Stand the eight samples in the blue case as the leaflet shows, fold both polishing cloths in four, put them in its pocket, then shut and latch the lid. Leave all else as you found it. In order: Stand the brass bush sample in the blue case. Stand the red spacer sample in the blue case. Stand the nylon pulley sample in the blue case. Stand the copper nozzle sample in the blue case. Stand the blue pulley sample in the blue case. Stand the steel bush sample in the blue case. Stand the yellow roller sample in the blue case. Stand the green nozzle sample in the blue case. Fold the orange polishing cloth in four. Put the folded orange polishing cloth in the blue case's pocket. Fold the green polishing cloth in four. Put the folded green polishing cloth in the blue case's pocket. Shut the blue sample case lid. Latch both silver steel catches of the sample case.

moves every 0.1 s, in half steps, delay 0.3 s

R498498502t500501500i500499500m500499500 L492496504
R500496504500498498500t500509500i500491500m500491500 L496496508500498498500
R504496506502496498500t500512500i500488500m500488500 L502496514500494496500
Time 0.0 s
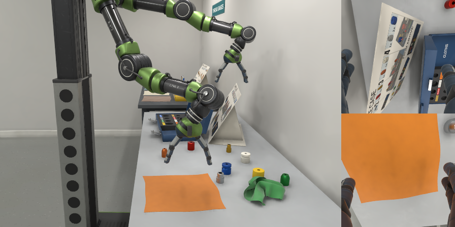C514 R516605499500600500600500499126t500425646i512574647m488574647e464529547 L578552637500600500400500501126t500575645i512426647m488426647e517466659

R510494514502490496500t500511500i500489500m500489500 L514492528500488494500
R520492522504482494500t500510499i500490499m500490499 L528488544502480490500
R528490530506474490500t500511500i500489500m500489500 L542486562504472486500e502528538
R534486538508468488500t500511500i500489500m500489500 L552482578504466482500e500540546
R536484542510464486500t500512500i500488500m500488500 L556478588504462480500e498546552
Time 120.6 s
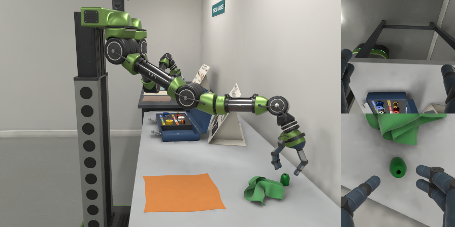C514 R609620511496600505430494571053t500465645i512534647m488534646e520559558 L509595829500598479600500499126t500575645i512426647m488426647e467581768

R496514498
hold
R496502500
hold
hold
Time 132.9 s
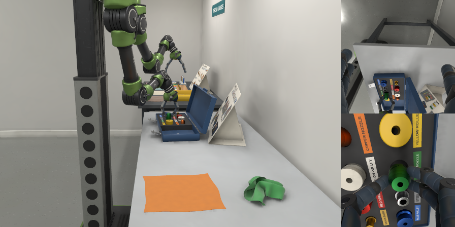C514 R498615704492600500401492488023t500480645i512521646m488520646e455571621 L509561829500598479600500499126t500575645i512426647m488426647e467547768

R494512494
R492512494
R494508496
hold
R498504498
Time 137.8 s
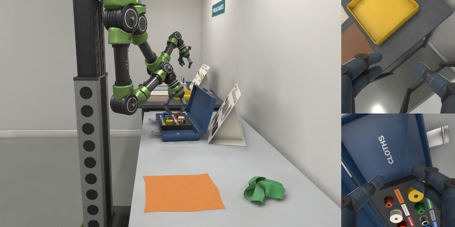C514 R507601657496600501401496514039t500471646i512528647m488527646e445576593 L532551841518582554570528434046t500532645i512469647m488469647e476551761

R517492404498516496500 L546468484534536504500
R517492404498516496500 L544468484534536504500
R519492404498514498500 L546470480534536504500
R519492406500514496500 L546470476536536506500
R519492406498516496500 L546468472536536506500
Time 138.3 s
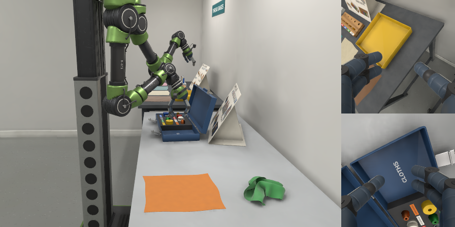C514 R511600638497600501403497524039t500471646i512528647m488527646e437575587 L541544840532568566552546428047t500533645i512468647m488468647e479552758

R517492406498516496500 L548468468536534506500
R518492412498514498500 L546468466536534506500
R514494422498512498500 L548470462534534508500
R510496440500510498500 L546470458534536508500
R508496458 L548472454534536508500
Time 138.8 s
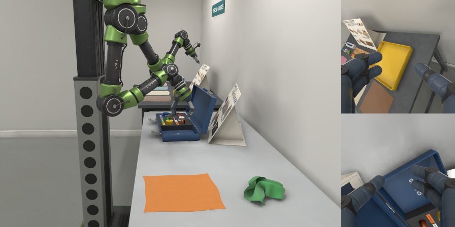C514 R516598619499600500406499534039t500471646i512528647m488527646e430574585 L551538835547552572533565432047t500533645i512468647m488468647e481554753

R504496474 L546472452534536508500
L546472448534536508500
L542474444534534508500
L542476440534534508500
R498500498 L540478438536534510500
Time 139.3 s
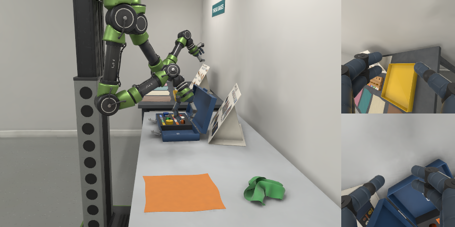C514 R517597611500600501408500538039t500471646i512528647m488527646e427574586 L562533826562538569513581443047t500533645i512468647m488468647e484555749

L542478436536536510500
L540482434534536510500
L538482432534536512500
L536484428534536512500
L534486426534534512500
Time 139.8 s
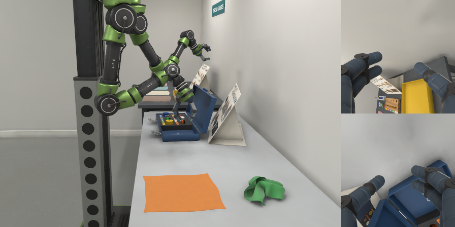C514 R517597611500600500408500538039t500471646i512528647m488527646e427574586 L571528812577526558494594466047t500533645i512468647m488468647e485558744

L532488424534534512500
L530490422532534512500
L528492420532536512500
L526494418532536512500
L522496418532536514500
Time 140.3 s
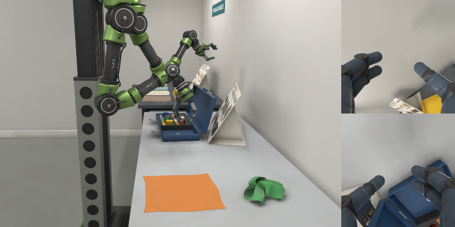C514 R517597611500600500408500538039t500471646i512528647m488527646e427574586 L578526799587521545482598489047t500533645i512468647m488468647e487560738

L520498416532536514500
L518500416532536514500
L516502414532536514500
L514504414532536514500
L512506414532536514500
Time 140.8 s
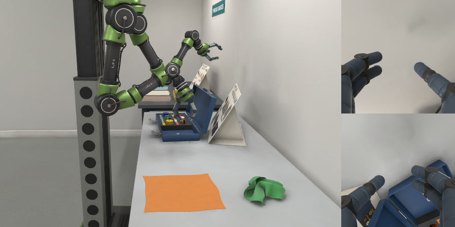C514 R517597611500600500408500538039t500471646i512528647m488527646e427574586 L583526782594521527474595517047t500533645i512468647m488468647e487561732

L508508414532536516500
L506510412532536516500
L502512414532536516500
L500514414530536516500
L498516414530536516500
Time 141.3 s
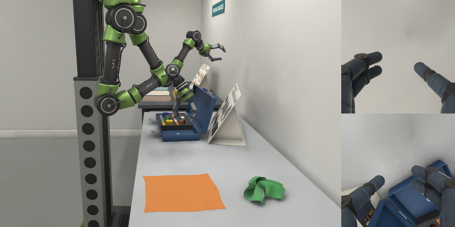C514 R517597611500600500408500538039t500471646i512528647m488527646e427574586 L586527765596527508473585544047t500533645i512468647m488468647e487563726

L494518416530536516500
L492518416530536516500
L490520416530538516500
L486522418528538518500
L484522420528538518500
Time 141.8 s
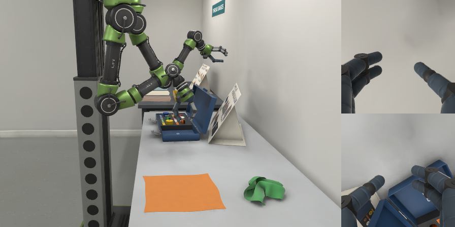C514 R517597611500600500408500538039t500471646i512528647m488527646e427574586 L585531747593537491478571567047t500533645i512468647m488468647e487565720

L480522422528536518500
L478524422528538518500
L476524424528538518500
L474526426528538518500
L472526430528538518500
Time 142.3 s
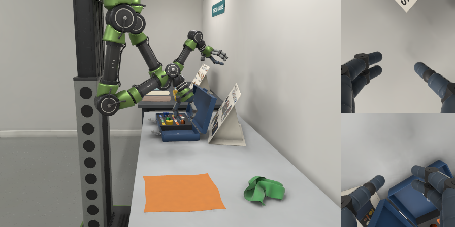C514 R517597611500600500408500538039t500471646i512528647m488527646e427574586 L582536731583551477490553584047t500533645i512468647m488468647e486566715

L468526432528538518500
L466526434526538518500
L464526434526538518500
L462526438526538518500
L460524440526538518500
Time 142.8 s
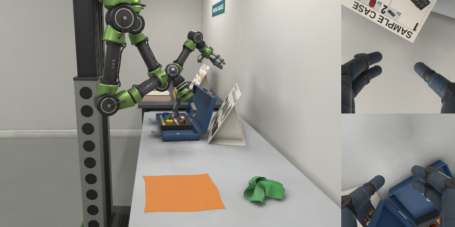C514 R517597611500600500408500538039t500471646i512528647m488527646e427574586 L576542717569566469508535593047t500533645i512468647m488468647e484567710

L460524444526538518500
L458524446526538518500
L456524448526538518500
L454522450526540518500
L454522454526540518500
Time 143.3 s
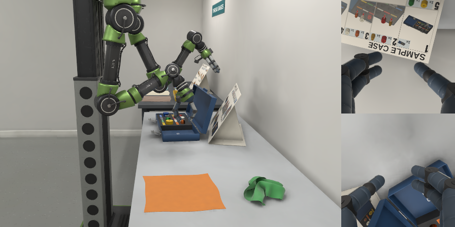C514 R517597611500600500408500538039t500471646i512528647m488527646e427574586 L568548705551579467530520593047t500533645i512468647m488468647e482569705

L454520456526538518500
L462514466520530514500
L472510476514522510500
L482506488508514506500
L490502494
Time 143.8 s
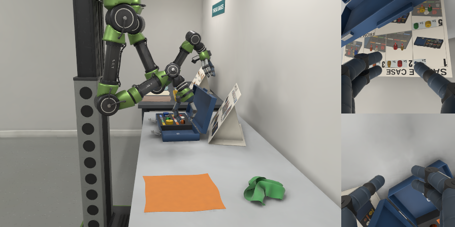C514 R517597611500600500408500538039t500471646i512528647m488527646e427574586 L559553696533590471551509585047t500533645i512468647m488468647e480569701

hold
hold
hold
hold
hold
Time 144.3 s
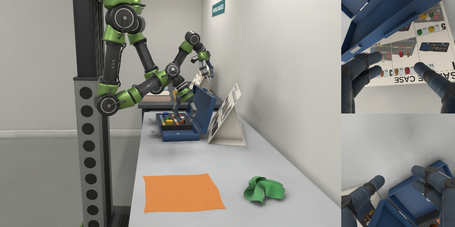C514 R517597611500600500408500538039t500471646i512528647m488527646e427574586 L557553694528592472556507582047t500533645i512468647m488468647e479570701

R498500502 L498500502
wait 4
B500496500
B499490500
B498483500
B498476500
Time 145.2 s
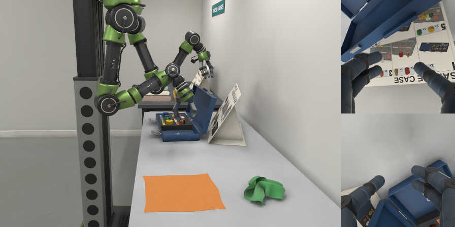C514 R517598611500600500408500538039t500471646i512528647m488527646e427574586 L557554694528592472556507582047t500533645i512468647m488468647e479570700

B498470500
B497464500
B497458500
B497452500
B496447500
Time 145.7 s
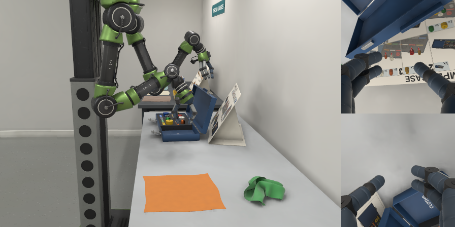C514 R516598597500600500408500538039t500471646i512528647m488527646e426574572 L555554680528592472556507582047t500533645i512468647m488468647e478570686

B495443500
B495440500
B495436500
B495433500
B495432500
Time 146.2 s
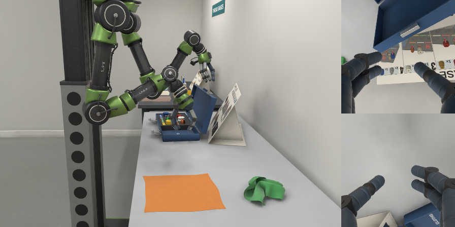C514 R514598567500600500408500538039t500471646i512528647m488527646e423574542 L553554651528592472556507582047t500533645i512468647m488468647e475570657

B495431500
B495430500
B495431500
B495432500
B495433500
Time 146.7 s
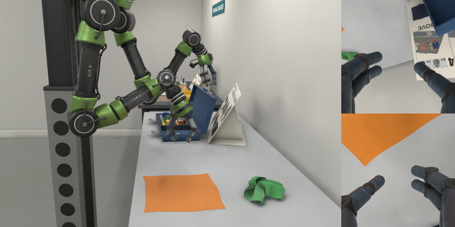C514 R510598526500600500408500538039t500471646i512528647m488527646e420574505 L549554609528592472556507582047t500533645i512468647m488468647e472570619

B495436500
B495439500
B496442500
B496447501
B496452501
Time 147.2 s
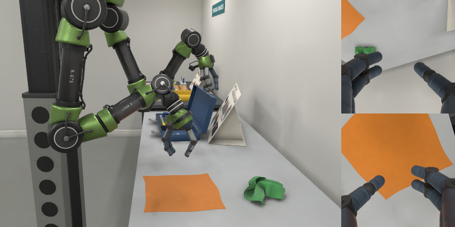C514 R507598493500600501408500538039t500471646i512528647m488527646e417574469 L547553577528592472556507582047t500533645i512468647m488468647e469570583

B497457500
B498462500
B498469500
B498475500
B498482500
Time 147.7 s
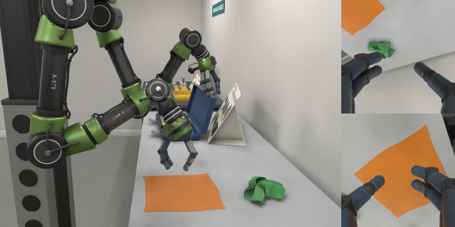C514 R505598467500600501407500538039t500471646i512528647m488527646e415574443 L544553551529592473556507582047t500533645i512468647m488468647e467570558

B499489500
hold
hold
hold
hold
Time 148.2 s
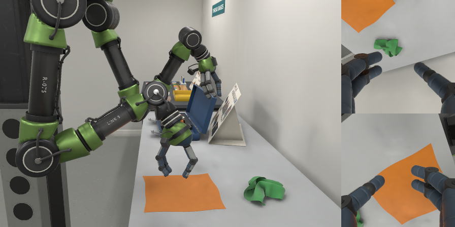C514 R504598459500600501407500538039t500471646i512528647m488527646e415574434 L544553542529592473556507582047t500533645i512468647m488468647e466570549

hold
hold
R496502500500498500500t500499500i500502500m500502501 L492504496502502500500t500497500i500502500m500502500
R492504504500496500500 L484512494504506502500t500490498i500508498m500508498
R486510506500492500500m500502500 L468528488506510504500t500496499i500504499m500504499
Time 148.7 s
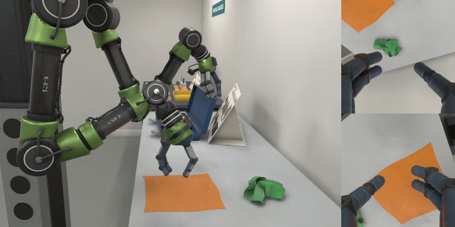C514 R505598459500600500407500538039t500471646i512528647m488527646e415574435 L544553543529592472556507582047t500533645i512468647m488468647e466570549

R480516508500490500500 L454542482508516504500t500501500i500501500m500501500
R474522510500486500500 L438554474512522506500t500504501
R472528512500484500500 L428564468514526508500i500498501m500498501
R468530514500482500500 L422570466516526508500
R468530514500480498500 L420574466516528508500
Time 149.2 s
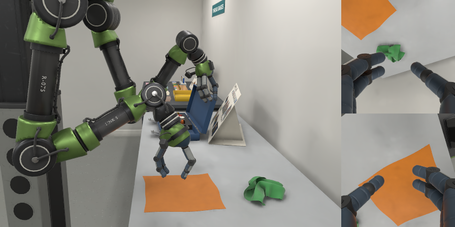C514 R502600461500600500405499532042t500470646i512529647m488529646e412573433 L536561540523594475564504577040t500530645i512472646m488472646e458572549

R468530514500480498500 L420576466516528508500
R468530514500480500500 L420574466516530508500
R468532514500482500500 L420574466516530510500
R468532514500482500500 L418574466516528510500
R468530514502480500500 L418576466516528510500
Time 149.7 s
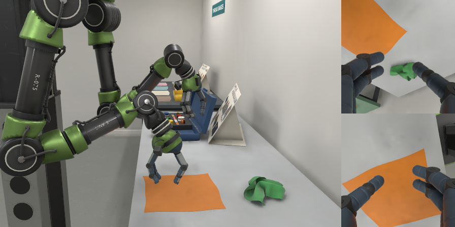C514 R496606463500600500402500520042t500470646i512529647m488529646e405570428 L522574534515597482576500565041t500530645i512471647m488471647e437576551

R468530514502480500500 L418576466516528508500
R470528512500480500500 L420576466516530508500
R472528512500482500500 L420576466516530508500
R476526512500482500500 L424576468514530510500
R480526510500482500500 L428580472514530508500
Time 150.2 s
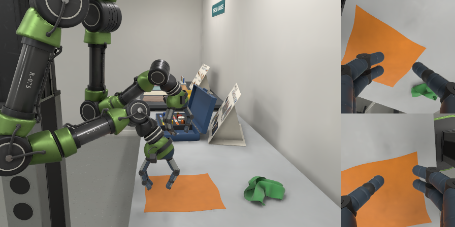C514 R490613466500600500400500505042t500470646i512529647m488529646e400568422 L504591527505600493588499547041t500530645i512471647m488471647e420574560

R480528510500484500500 L432586476510530506500
R480532508500488500500 L434590480506528504500
R482536508 L438596484502528502500
R484540506 L442598488500526502500
R490540504 L450594490498526500500
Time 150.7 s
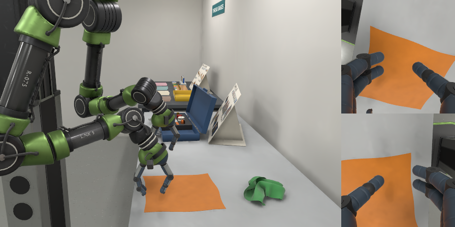C514 R486619468500600500400500495042t500470646i512529647m488529646e398566418 L490608522501600501596499528041t500530645i512471647m488471647e411571572

R494538502 L456584492498524500500
R498530502 L466564494498518500500
R500522500 L476544496498512500500
L486524498
R500506500
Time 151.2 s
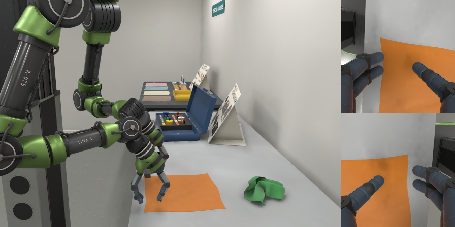C514 R484626469500600500400500494042t500470646i512529647m488529646e398565416 L481624520500600501599499513041t500530645i512471647m488471647e408567583

L498504498500502500500
hold
L500500500
hold
hold
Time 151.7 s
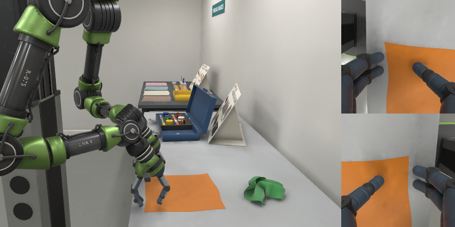C514 R484627469500600500400500494042t500470646i512529647m488529646e398565416 L480627520500600500600500509041t500530645i512471647m488471647e407566584

hold
hold
R502500500 L502500500
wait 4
L500502500
R500504500 L500504500
R500508500 L502508500
R502510500 L502510500
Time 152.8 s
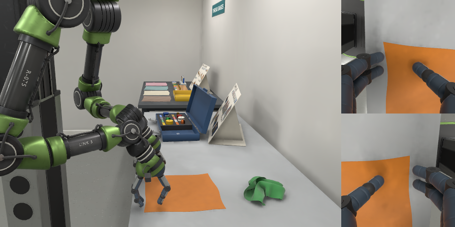C514 R484627469500600500400500494042t500470646i512529647m488529646e398566417 L480627520500600500600500509041t500530645i512471647m488471647e407566584

R502512502 L502512500
R502512500 L502512502
R502510500 L502510502
R502508500 L502508500
hold
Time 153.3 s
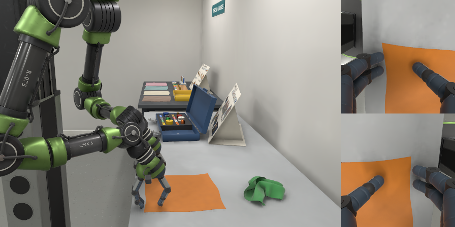C514 R485629469500600500400500494042t500470646i512529647m488529646e399566417 L480630520500600500600500509041t500530645i512471647m488471647e407567583

Rt500499500
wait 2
Rt500504500i500495500m500495500 Lt500495500i500505500m500505500
hold
Rt500504500 Li500505500
Rt500504500i500495500m500495500 Lt500496500i500505500m500505500
